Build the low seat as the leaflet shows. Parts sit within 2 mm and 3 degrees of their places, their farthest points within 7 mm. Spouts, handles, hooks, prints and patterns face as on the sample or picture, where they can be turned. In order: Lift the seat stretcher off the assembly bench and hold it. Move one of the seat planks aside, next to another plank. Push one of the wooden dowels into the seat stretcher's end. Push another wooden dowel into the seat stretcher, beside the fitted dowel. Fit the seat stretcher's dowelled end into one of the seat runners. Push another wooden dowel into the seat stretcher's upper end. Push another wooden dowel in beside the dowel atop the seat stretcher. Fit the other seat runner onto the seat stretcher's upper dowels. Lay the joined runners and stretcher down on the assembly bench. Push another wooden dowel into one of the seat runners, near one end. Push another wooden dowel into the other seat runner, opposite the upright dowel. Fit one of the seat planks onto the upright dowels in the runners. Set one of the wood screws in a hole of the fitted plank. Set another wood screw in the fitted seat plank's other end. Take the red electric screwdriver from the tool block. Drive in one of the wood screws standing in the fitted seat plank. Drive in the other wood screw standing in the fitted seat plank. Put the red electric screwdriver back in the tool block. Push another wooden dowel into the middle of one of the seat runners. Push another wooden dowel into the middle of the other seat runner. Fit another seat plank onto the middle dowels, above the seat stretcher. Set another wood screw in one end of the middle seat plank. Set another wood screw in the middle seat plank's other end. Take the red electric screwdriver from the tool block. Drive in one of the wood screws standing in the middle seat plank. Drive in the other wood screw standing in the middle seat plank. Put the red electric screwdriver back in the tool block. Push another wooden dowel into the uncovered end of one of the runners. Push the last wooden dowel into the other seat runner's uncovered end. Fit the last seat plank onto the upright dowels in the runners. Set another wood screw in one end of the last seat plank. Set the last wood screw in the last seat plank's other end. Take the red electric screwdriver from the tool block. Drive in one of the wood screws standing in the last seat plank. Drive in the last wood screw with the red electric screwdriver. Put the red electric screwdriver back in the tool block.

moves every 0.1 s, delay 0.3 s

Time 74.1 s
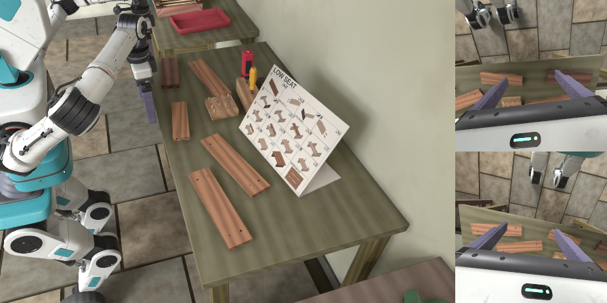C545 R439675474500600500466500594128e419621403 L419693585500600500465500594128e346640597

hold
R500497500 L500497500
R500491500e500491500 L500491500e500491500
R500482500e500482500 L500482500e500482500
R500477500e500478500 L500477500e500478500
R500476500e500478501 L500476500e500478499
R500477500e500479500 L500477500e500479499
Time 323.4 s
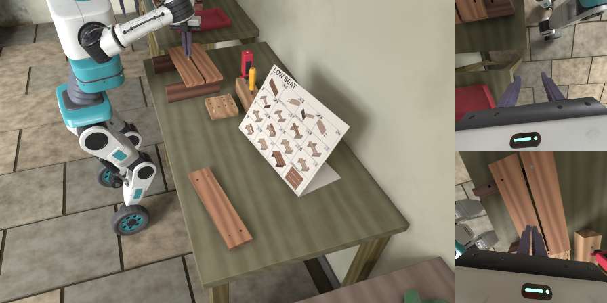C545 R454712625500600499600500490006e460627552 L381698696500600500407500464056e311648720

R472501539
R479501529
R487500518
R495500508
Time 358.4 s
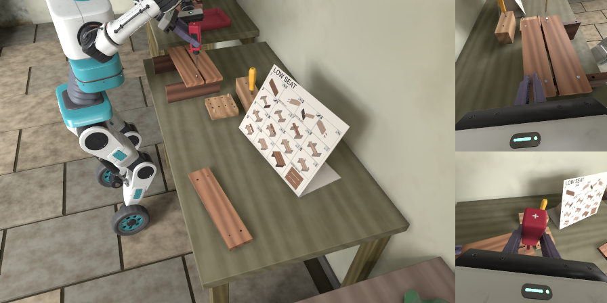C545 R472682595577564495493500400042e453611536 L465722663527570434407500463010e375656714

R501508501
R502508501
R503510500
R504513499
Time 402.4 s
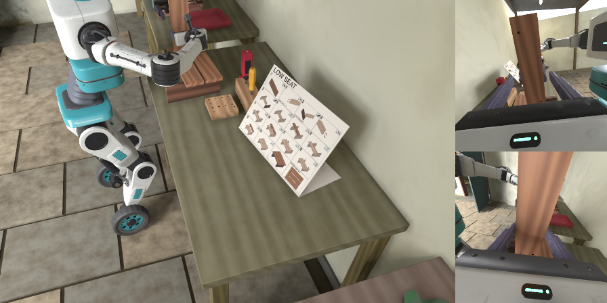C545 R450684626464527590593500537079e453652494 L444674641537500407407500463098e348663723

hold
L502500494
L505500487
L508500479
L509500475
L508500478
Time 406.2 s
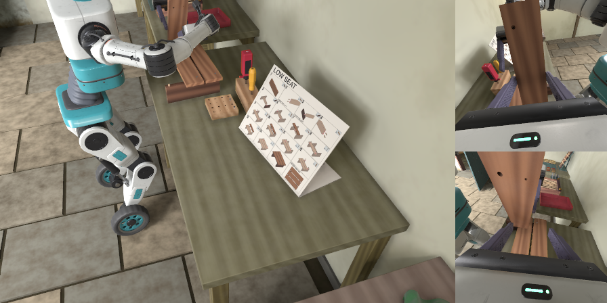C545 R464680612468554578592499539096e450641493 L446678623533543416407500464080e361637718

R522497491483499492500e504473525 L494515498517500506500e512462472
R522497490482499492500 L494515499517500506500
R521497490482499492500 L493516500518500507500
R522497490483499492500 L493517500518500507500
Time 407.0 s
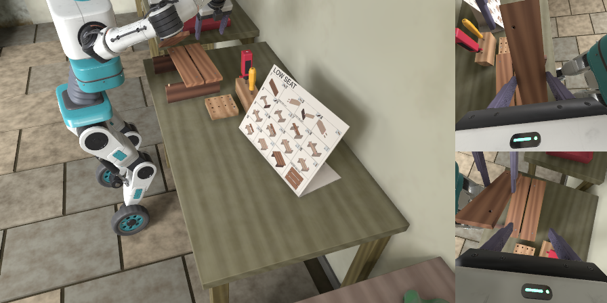C545 R483678604484592536591499542096e455621515 L440692621518586452407500463080e372605694

R519495491485499493500 L493515499517500506500e514488454
R513497494489500495500 L493515499517500506500e513492453
R507498497494500497500 L491521496514500505500e515499458
R503499498 L487534490509500503500e517506467
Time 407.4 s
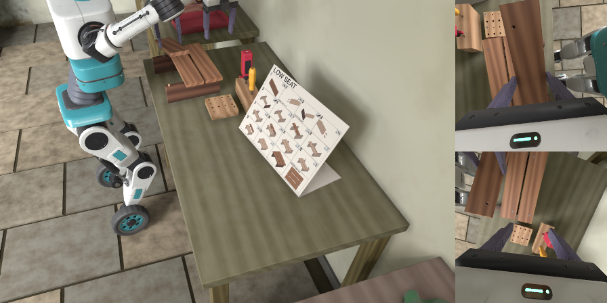C545 R492676600494599514590500544096e454614530 L438699621510596474407500464080e379598675

L487536489505500502500e518511481
L490527491e515513494
L495513494e509509501
L498504498500501500500e504504502
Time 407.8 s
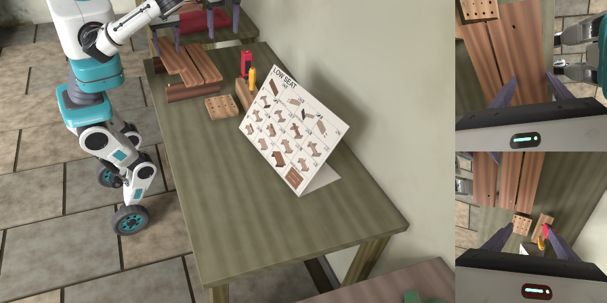C545 R497675597500600500590500544096e454613536 L433711619501600498407500464080e386597657

L499500500
hold
hold
hold
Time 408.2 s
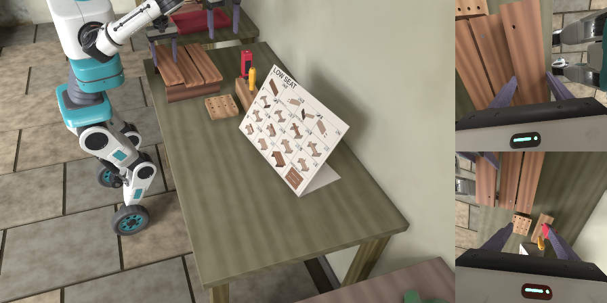C545 R497675597500600500590500544096e454613536 L431719616500600500407500464080e391601655

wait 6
L500498500
hold
hold
hold
L500506500e505506503
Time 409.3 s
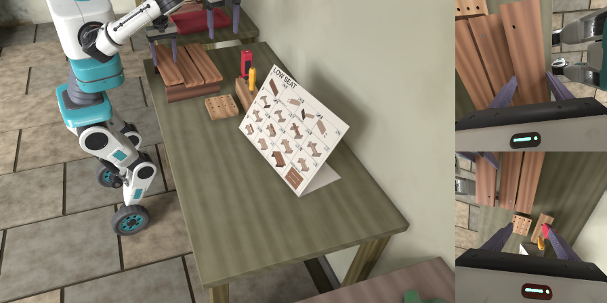C545 R497675597500600500590500544096e454613536 L431718616500600500407500464080e391601655

L501513501e510511506
L501513502e508510504
L500508501e505506501
L499506500e504505501
L500506500e504505501
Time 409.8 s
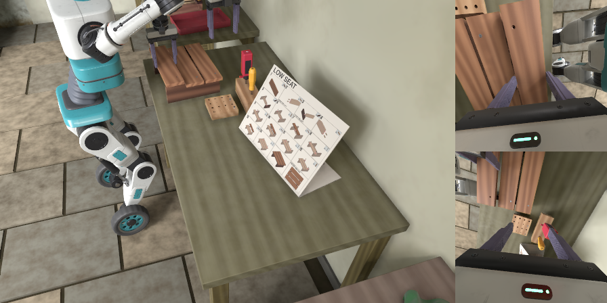C545 R497675597500600500590500544096e454613536 L431721616500600500407500464080e393603657

L500504500500500500500e503504502
hold
hold
hold
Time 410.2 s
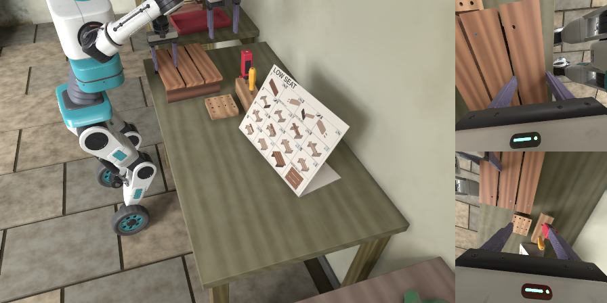C545 R497675597500600500590500544096e454613536 L431724616500600500406500465080e395606657

L500501500
L500499500500500500510
hold
hold
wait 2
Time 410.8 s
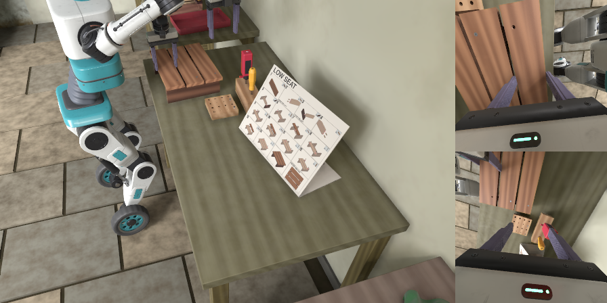C545 R497675597500600500590500544096e454613536 L431725616500600501406500465080e395606658

hold
L500499500
L499495503
L498492505
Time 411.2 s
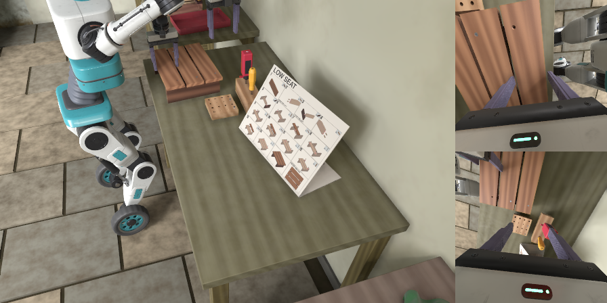C545 R497675597500600500590500544096e454613536 L431724616500600500406500465090e395606658

L498494504
hold
hold
L501500499500500500467
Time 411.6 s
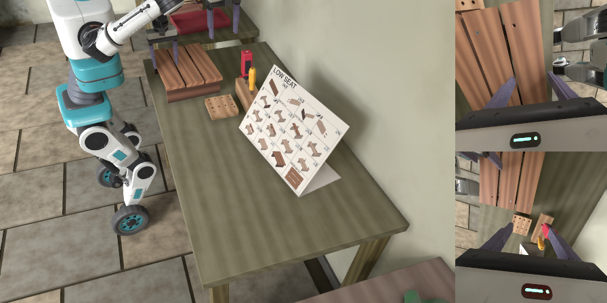C545 R497675597500600500590500544096e454613536 L430722618500600500406500465090e393605659

hold
L500500500
hold
hold
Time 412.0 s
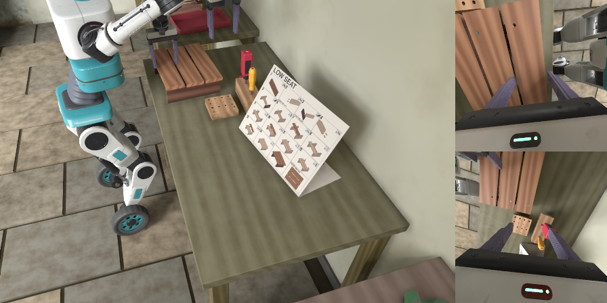C545 R497675597500600500590500544096e454613536 L430722618500600500406500465090e393604660

hold
hold
hold
L500501500
L500507500
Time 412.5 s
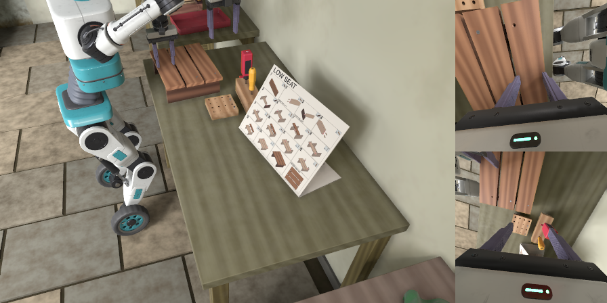C545 R497675597500600500590500544096e454613536 L430722618500600500406500465060e393604660

L500513500
L500516500
L500516500
L500517500e508510500
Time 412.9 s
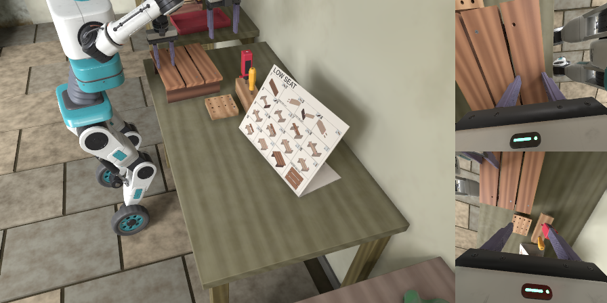C545 R497675597500600500590500544096e454613536 L430723618500600500406500465057e394605659

Le507510499
hold
hold
R503507495501504500460 L500508500
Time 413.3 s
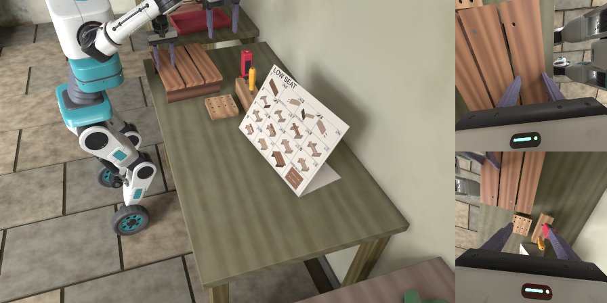C545 R496674597500600500590500544096e454613536 L430725618500600500406500465057e395607660

R505514489502508500460 L500499501
R506521482503513501460 L501485504
R506524478503517500500e504512472 L502474510
R506527477503518500500e504516469 L503478526
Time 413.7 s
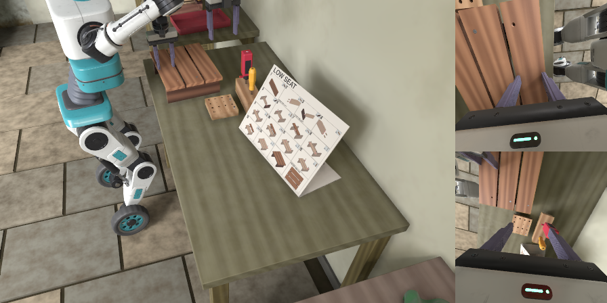C545 R497677596500600501592499540096e454613534 L430725618500600500406500465057e395607661

R507529478504518500460e504520469 L504490541
R507533476504519500460e502520469 L505496548
R507537474503519500460e501523470 L505497549
R507541474503518500500e501527472 L505497548e486512540
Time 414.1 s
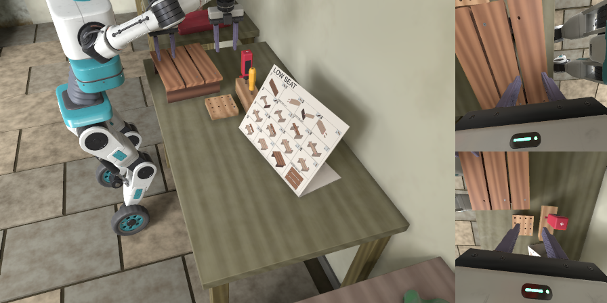C545 R500686587501600505598498520060e456618523 L431717623500600500406500465057e390604667

R507543475503518500500 L506497548e486522547
R507545477504518500500e498525476 L506497549e484528548
R507546477504517500500e497528477 L506497549e483529542
R507547476503517500500 L506497549e482523532
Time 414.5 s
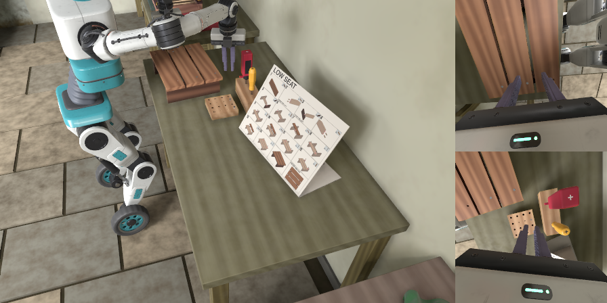C545 R503705575503599510599498487016e456629510 L434715647500600500406500465057e384606683

R506545478503516500500 L506497549e483522527
R505534484502512500500e497521488 L505497549
R503521490501507499500 L505497549
R502510495500504499500 L506497548
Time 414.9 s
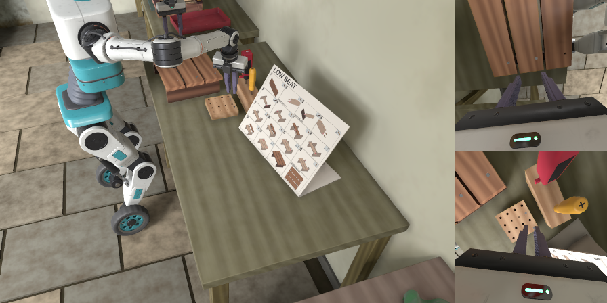C545 R506722566506599514594499465016e455640500 L436713666500600500406500465057e376618702

R500502499500501500500 L506497548e491515512
R500500500 L506497549e492517512
L505497546500500500500
L504498534
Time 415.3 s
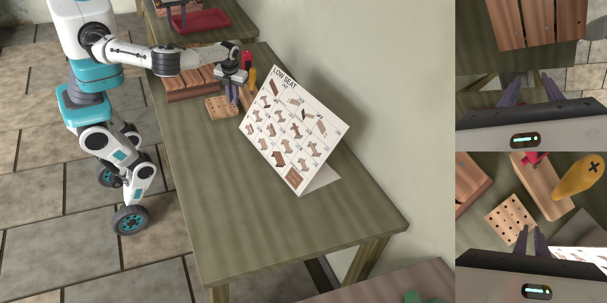C545 R507733561508598515588500452016e454646496 L439712690500600500406500465057e369624710

L503499521
L502499510
hold
hold
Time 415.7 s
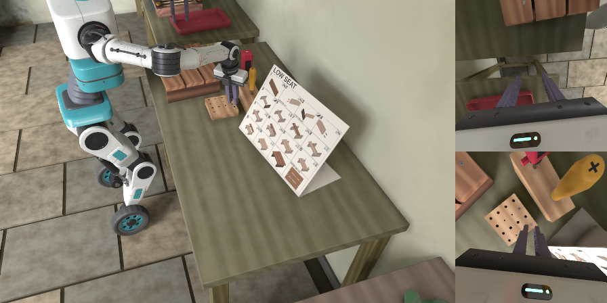C545 R507733561508599515588500453016e454646496 L441711708500600499406500465057e367630713

hold
hold
hold
hold
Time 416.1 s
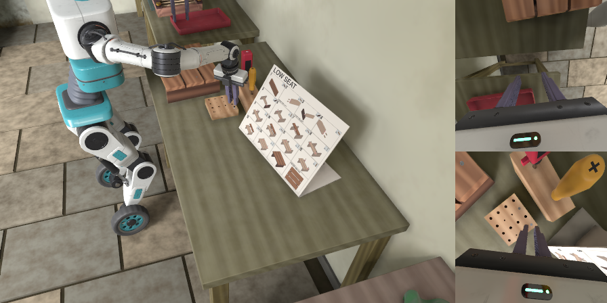C545 R507733561508599515588500453016e454646496 L441711709500600500406500465057e367631713

L500501500
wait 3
R501504502
R502508503
R502512504
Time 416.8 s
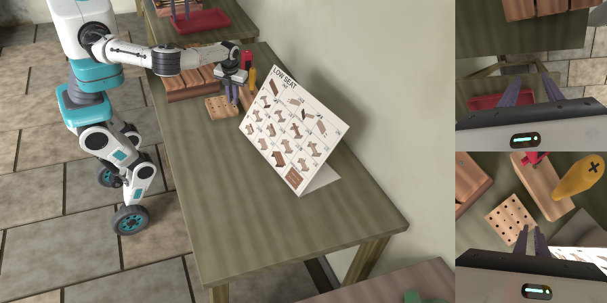C545 R507733561508599515588500453016e454646496 L441711709500600500406500465057e367631713

R502514504
R501514503
R501512501
R500508500
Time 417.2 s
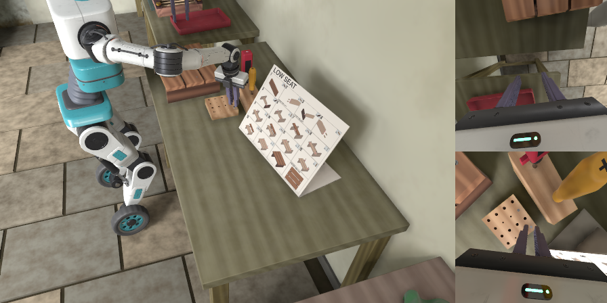C545 R508737562508599515588500453016e455647498 L441711709500600500406500465057e367631713

hold
hold
R500500500500500500483
hold
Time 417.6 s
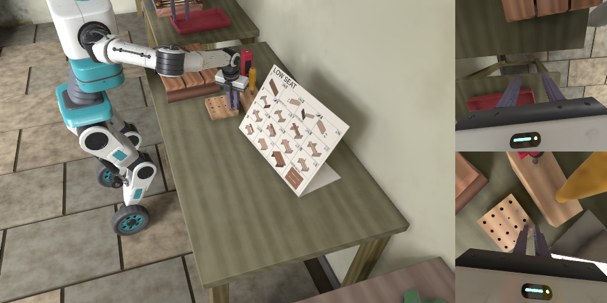C545 R508741563508599515588500453016e456649500 L441711709500600500406500465057e367631713

hold
hold
hold
hold
hold
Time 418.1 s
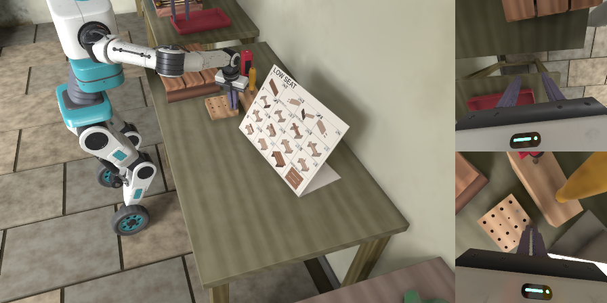C545 R508741563508599515588500453006e456649500 L441711709500600500406500465057e367631713

hold
R500492500
R499483501
R496475504
R491470508
R480471517
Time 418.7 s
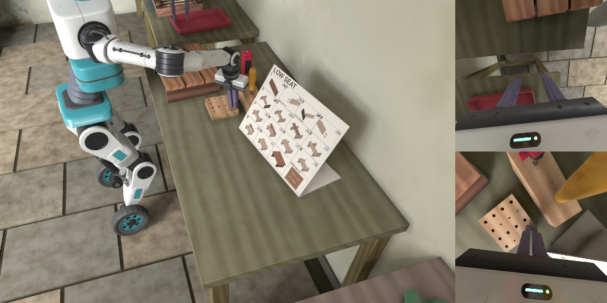C545 R508740563508599515588500453006e456648499 L441711709500600500406500465057e367631713

R470475525
R467476529e500486505
R466476529e501484508
R465476529e502485510
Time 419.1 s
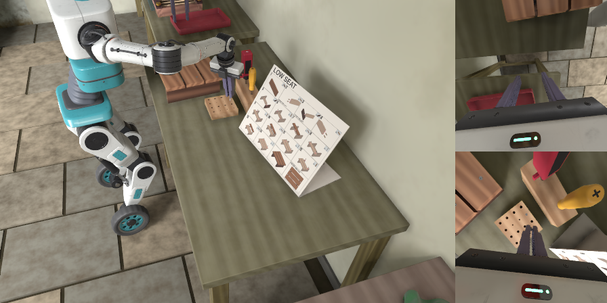C545 R502727568509598515588500453006e455644498 L441711709500600500406500465057e367631713

R466477530e503486511
R465481530e505487516
R464485530e505485519
R464491532e506485524
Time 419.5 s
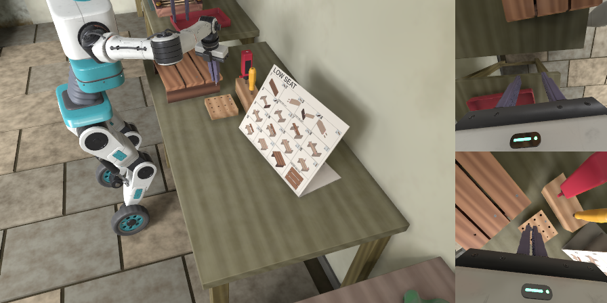C545 R487716581509598515588499453006e455638501 L441711709500600500406500465057e367631713

R463497533
R462500533
R461501533
R461501534
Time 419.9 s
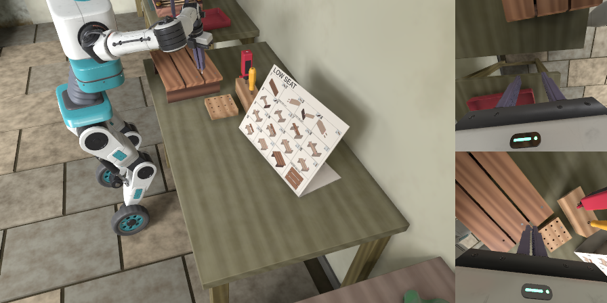C545 R471711595509599515588499453006e457631510 L441711709500600500406500465057e367631713

R461501534e502487541
R461500533
R462500533
R462501533
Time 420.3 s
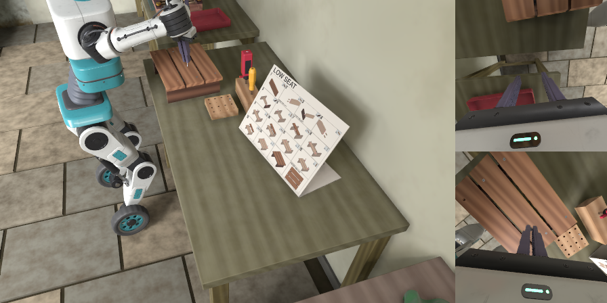C545 R454711610509599515588499453006e460627526 L441711709500600500406500465057e367631713

R462501533
R462500533
R462500533e485494545
R462501533e481495544
